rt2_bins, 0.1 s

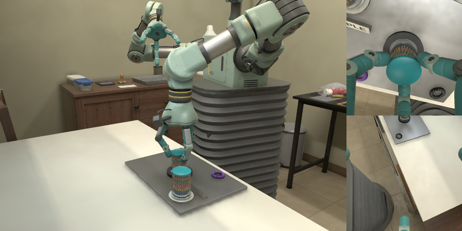R 360 -23 325, 15 75 -65, 81 -46 -35, 142, tips 0 -82 147, 71 41 147, -71 41 147. L 450 441 70, 0 0 -100, 88 -47 0, 39, tips 0 27 145, 24 -15 145, -24 -14 145. Camera 714 1103 388, -33 -90 -28, -94 35 1

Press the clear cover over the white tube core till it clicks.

0 127 128 128 128 128 128 0 128 128 128 128 128 128 128 128 128 128 128 128 128 128 128 212 128 128 128 128 128 128 128 128 128
